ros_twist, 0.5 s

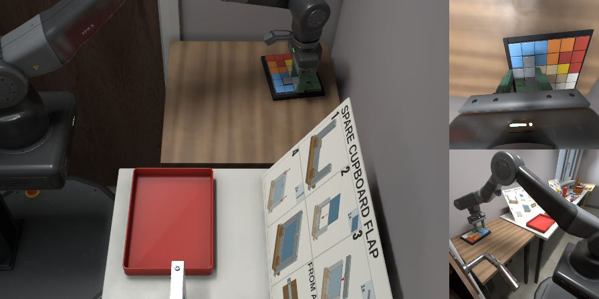R 747 148 34, 0 0 -100, -12 99 0, 47. Base. Camera 503 -879 1033, 4 63 -78, 100 -3 2

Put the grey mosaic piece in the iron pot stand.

twist: {linear: {x: 0.000, y: 0.000, z: 0.000}, angular: {x: 0.01, y: -0.01, z: 0.00}}
gripper: {position: 0.062}
cmd_vel: {linear: {x: 0.000, y: 0.000}, angular: {z: 0.000}}
